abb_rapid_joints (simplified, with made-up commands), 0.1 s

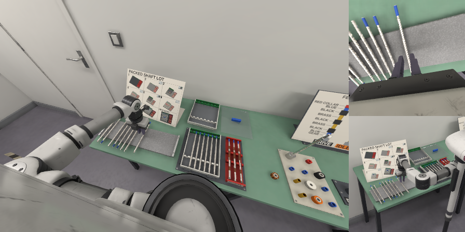R joints -100 93 99 114 91 81 -13, 561 315 866, -1 0 -100, 0 -100 0, 17. Torso joints 656. Base. Head 16 49. Camera 245 22 1445, 64 18 -75, 28 -96 0
MoveAbsJ [-100.5,93.3,99.3,113.8,90.8,80.6,-13.3], v10, fine, tool0;
g_MoveTo 17.1;
Set_torso [655.5];
Set_base [0.0,0.0,0.0];
Set_head [16.1,48.6];

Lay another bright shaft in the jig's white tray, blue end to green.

MoveAbsJ [-100.1,92.0,101.3,113.3,92.8,79.3,-13.4], v100, fine, tool0;
Set_base [-0.2,0.0,0.0];
